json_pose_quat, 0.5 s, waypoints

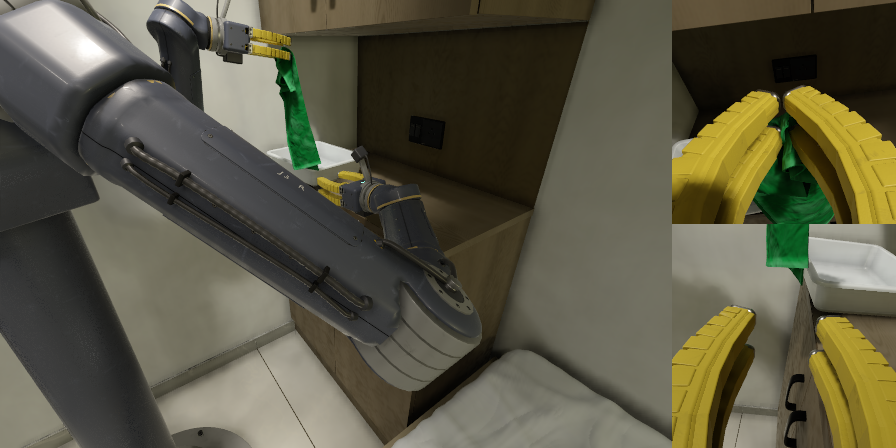R 554 -196 963, 32 94 -10, 95 -32 1, 42. L 579 -53 1262, 91 -37 -18, -37 -93 0, 2. Camera -66 -660 1260, 71 52 -47, 58 -81 -2
{"right": {"position": [0.554, -0.196, 0.963], "rotation": [0.386, -0.601, -0.435, -0.548], "gripper": 0.042}, "left": {"position": [0.579, -0.053, 1.262], "rotation": [0.121, 0.753, -0.145, 0.631], "gripper": 0.002}}

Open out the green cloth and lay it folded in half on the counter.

{"right": {"position": [0.614, -0.177, 0.962], "rotation": [0.486, -0.507, -0.556, -0.445], "gripper": 0.041}, "left": {"rotation": [0.122, 0.752, -0.146, 0.631], "gripper": 0.000}}
